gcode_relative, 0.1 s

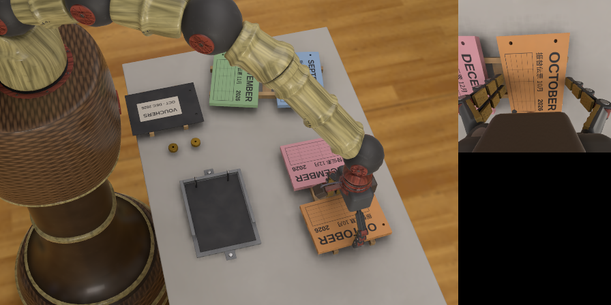R 666 -412 24, 0 0 -100, 4 -100 0, 132. Base. Camera 233 -1084 1455, 12 54 -83, 97 -24 -1

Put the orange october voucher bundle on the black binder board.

G91 G1 X-0.2 Y0.5 Z0.1 A0.1 B0.2 C0.0 S116.0
